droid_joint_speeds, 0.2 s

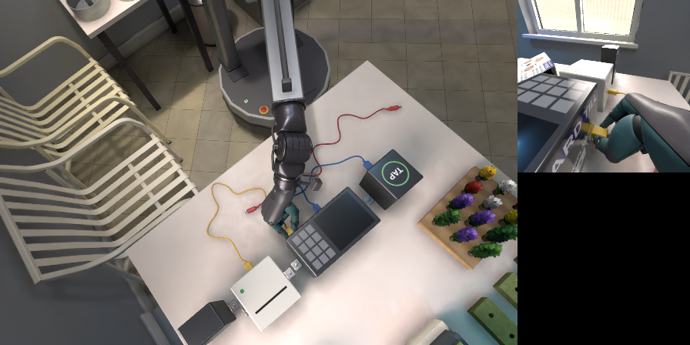R joints 25 89 299 -22 -47 80, 888 -422 47, 54 8 -84, 11 -99 -3, 0, tips 15 38 121, 16 63 122, 7 32 69, -8 28 64, -17 31 56. Torso joints 570. Base. Camera 1014 -484 906, -34 8 -94, 49 87 -10

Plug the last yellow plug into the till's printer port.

[0.03, 0.01, -0.014, 0.09, 0.03, -0.16, 1.00, -0.012, 0.007, -0.004, 0.000, 0.000, 0.000, 0.000, 0.000, 0.000, 0.000, 0.000, 0.000, 0.000, 0.000, 0.000, 0.000, 0.000, 0.000, 0.00]
